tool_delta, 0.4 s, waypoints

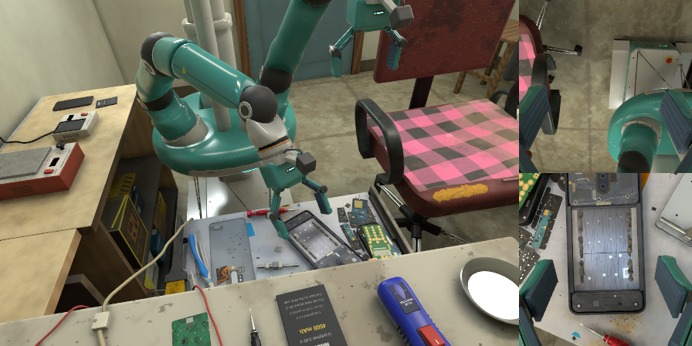R 46 469 378, 32 80 -51, -84 0 -54, 87. L 175 272 577, 0 100 0, -99 0 -13, 96. Camera 498, -6 66 75, 100 9 0

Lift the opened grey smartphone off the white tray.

R494500514500501500500 L500500500
